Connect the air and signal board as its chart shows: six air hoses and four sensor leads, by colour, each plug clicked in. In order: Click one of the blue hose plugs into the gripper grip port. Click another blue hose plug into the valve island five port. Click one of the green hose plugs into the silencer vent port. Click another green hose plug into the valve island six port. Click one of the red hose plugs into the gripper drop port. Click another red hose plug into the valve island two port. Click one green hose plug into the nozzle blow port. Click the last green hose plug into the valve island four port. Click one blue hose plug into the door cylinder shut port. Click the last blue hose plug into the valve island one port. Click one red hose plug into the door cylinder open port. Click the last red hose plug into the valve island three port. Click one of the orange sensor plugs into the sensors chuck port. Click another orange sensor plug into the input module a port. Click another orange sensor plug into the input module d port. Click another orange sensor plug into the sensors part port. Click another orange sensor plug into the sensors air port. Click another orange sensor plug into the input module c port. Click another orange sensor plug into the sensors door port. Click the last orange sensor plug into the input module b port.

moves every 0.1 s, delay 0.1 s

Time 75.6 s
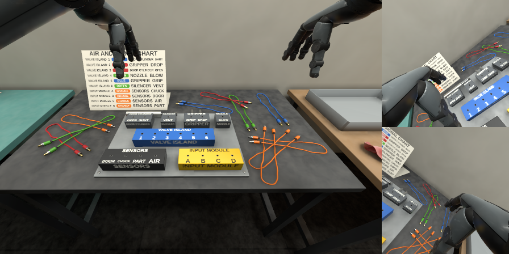C542 R570536352500600499502501600096t517487622i529606624m506607625r482607621e617540271 L457535353500600500499500400096t517513622i529394623m506393625r482393621e388531286 E500542

hold
R500498500 L500499500
R500495500e500495500 L500495500e500495500
R500491500e500490499 L500490500e500490500
R500486499e500485499 L500486499e500486500
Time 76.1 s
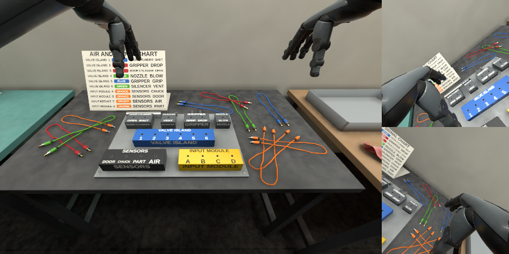C542 R570535352500600499502501600096t517487622i529606624m506607625r482607621e617541272 L457535353500600499499499400096t517513622i529394623m506393625r482393621e389531286 E500542

R500482499e500483501 L500482499e500483500
R500478500e499480502 L500478500e501479501
R500475500e498478503 L500475500e502478501
R500478500e499480502 L500478500e501480501
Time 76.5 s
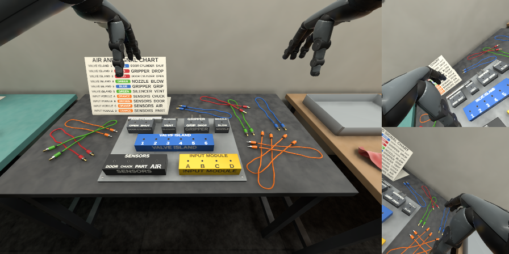C542 R570534352500600499502501600096t517487622i529606624m506607625r482607621e617541272 L457534353500600499499499400096t517513622i529394623m506393625r482393621e389531287 E500542

R500480500e500480500 L500480500e500480500
R500480500e500479500 L500480500e500480500
R500479499e500480500 L500479500e500480500
R500481499e500481500 L500481500e500480500
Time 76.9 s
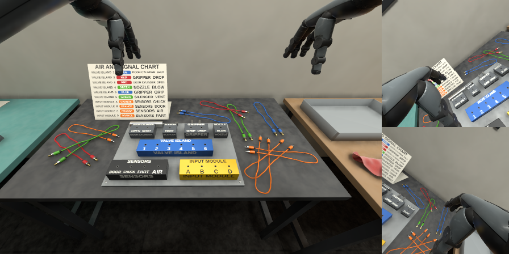C542 R570534352500600499502501600096t517487622i529606624m506607625r482607621e617541272 L457533353500600499499499400096t517513622i529394623m506393625r482393621e389531287 E500542

R500480500e500480500 L500480499e500480500
R500480500e500480500 L500480499e500480500
R499479500e500480500 L500480500e500480500
R499480500e500480500 L500480500e500480500
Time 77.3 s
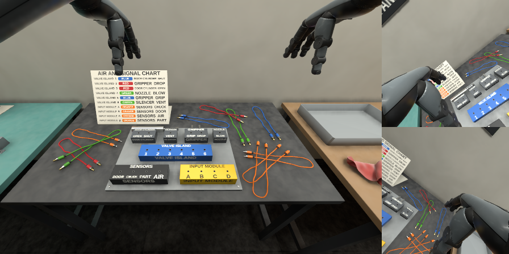C542 R570534352500600499502501600096t517487622i529606624m506607625r482607621e617541272 L457533353500600499499499400096t517513622i529394623m506393625r482393621e389531287 E500542

R500481500e500480499 L500481500e500480500
R500482500e501481499 L500482500e499481500
R500479500e500479500 L500478500e500479500
R500479500e500479500 L500478500e500479500
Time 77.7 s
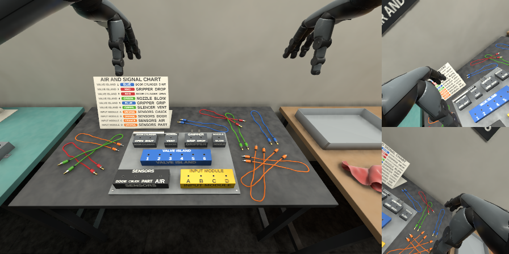C542 R570534352500600499502501600096t517487622i529606624m506607625r482607621e617541272 L457534353500600499499499400096t517513622i529394623m506393625r482393621e389531287 E500542

R500479499e500480500 L500480500e500480500
R500480499e500480500 L500481499e500480500
R500480500e500480500 L500480500e499480499
R500480500e500480500 L500479500e500480500
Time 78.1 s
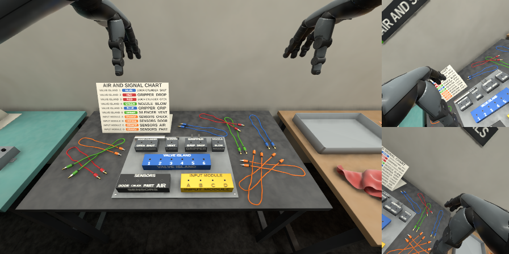C542 R570534352500600499502501600096t517487622i529606624m506607625r482607621e617541272 L457534353500600499499499400096t517513622i529394623m506393625r482393621e389531287 E500542

R500479500e500480500 L500479500e500480500
R500480500e500480500 L500481500e500480500
R500480500e500480500 L499480500e499480500
R500480500e501479499 L500480499e499479499
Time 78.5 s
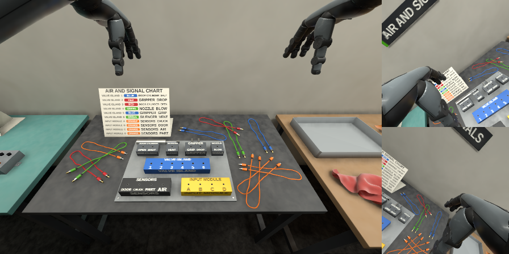C542 R570534352500600499502501600096t517487622i529606624m506607625r482607621e617541272 L457534353500600499499499400096t517513622i529394623m506393625r482393621e389531287 E500542

R500483500e501479497 L500483499e499480499
R500487499e502482497 L500487500e498483499
R500491499e501489498 L500491500e499489499
hold
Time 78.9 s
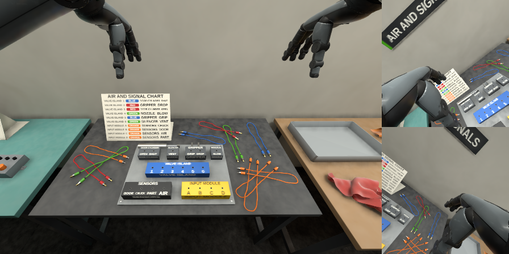C542 R570536352500600499502501600096t517487622i529606623m506607625r482607621e617541272 L457536353500600500499500400096t517513622i529394623m506393625r482393621e388532287 E500542

hold
hold
hold
R500499500
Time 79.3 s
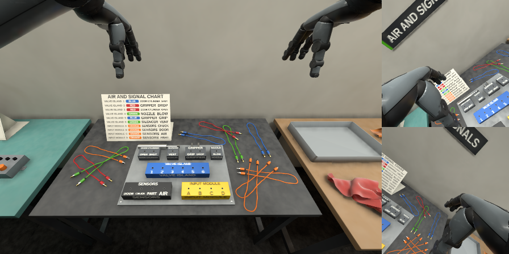C542 R570535352500600499502501600096t517487622i529606623m506607625r482607621e617540271 L457535353500600499499499400096t517513622i529394623m506393625r482393621e388530286 E500542

hold
L500499500 E500513
E499536
E499556
E499559
E499542
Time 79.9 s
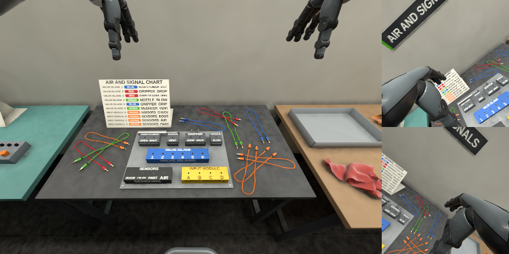C549 R570533354500600499501501600096t517487622i529606623m506607625r482607621e617538273 L457533354500600499499499400096t517513622i529394623m506393625r482393621e388528287 E500549

hold
hold
hold
hold
